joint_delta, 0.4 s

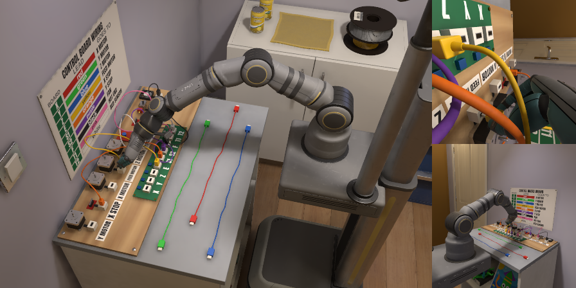R joints -2 57 14 69 -118 -28 30, 668 212 917, 65 5 -75, -5 100 3, 6, tips 14 26 104, 13 51 105, 6 37 56. Torso joints 572. Base. Camera 163 991 1960, 17 -65 -74, -97 -25 0

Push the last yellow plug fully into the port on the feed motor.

R516507523511532521474494t501505499i501495498m500500499 B500500500
